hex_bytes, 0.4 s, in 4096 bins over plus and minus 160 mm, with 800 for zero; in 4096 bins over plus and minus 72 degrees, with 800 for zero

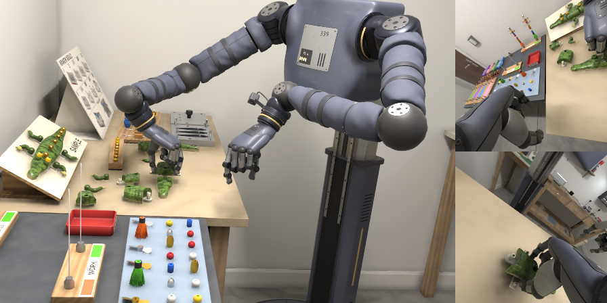R -129 488 1369, 1 100 0, 100 -1 3, 27, tips 16 18 124, 16 74 125, 7 45 63, -10 43 56, -22 42 51. L 69 425 1189, 0 100 0, 81 0 59, 34, tips 15 -13 124, 15 -80 125, 6 -43 74, -10 -41 66, -21 -39 60. Base. Camera 527, 3 29 96, 100 -9 0

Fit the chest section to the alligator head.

8017F88E8800800800E01800800800800800800800800800800800800800800800800800800800800800A56800800800800800800800800800800800800800800800800800800
